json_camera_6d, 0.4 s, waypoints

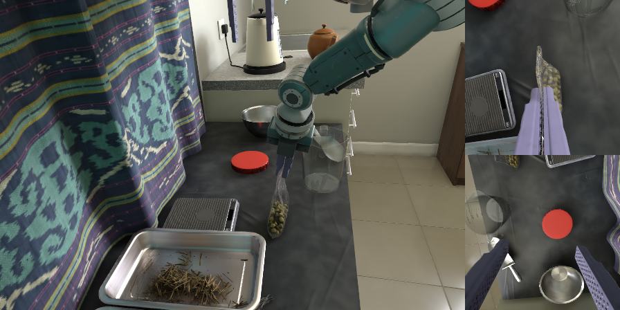R 48 -286 781, 9 90 43, -89 -12 44, 80. L 108 35 699, -1 63 78, 95 25 -19, 2. Camera 516, -9 -88 -47
{"right": {"position": [0.048, -0.286, 0.781], "rotation": [-0.449, 0.419, -0.789, -0.889, -0.118, 0.443], "gripper": 0.080}, "left": {"position": [0.108, 0.035, 0.699], "rotation": [0.310, -0.735, 0.603, 0.951, 0.245, -0.190], "gripper": 0.002}}

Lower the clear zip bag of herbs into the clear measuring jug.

{"right": {"position": [0.044, -0.327, 0.759], "rotation": [-0.449, 0.419, -0.789, -0.889, -0.119, 0.442], "gripper": 0.080}, "left": {"position": [0.103, -0.006, 0.677], "rotation": [0.310, -0.736, 0.603, 0.951, 0.244, -0.190], "gripper": 0.004}}
